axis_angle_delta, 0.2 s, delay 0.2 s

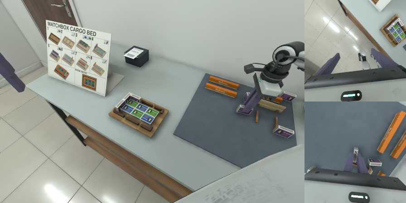R 350 -558 51, 0 0 -100, 77 -64 0, 14. L 492 239 307, 0 0 -100, 0 -100 0, 128. Base. Head -22 48. Camera 143 -30 527, 62 -25 -74, -37 -93 0

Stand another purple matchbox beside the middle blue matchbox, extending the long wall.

right position: 1.6 3.2 5.2; rotation: 0.05 0.07 -1.00 1.2; gripper: 1.2
left position: 0.0 0.0 0.0
base: 0.0 0.0 0.0
head: -0.1 0.0
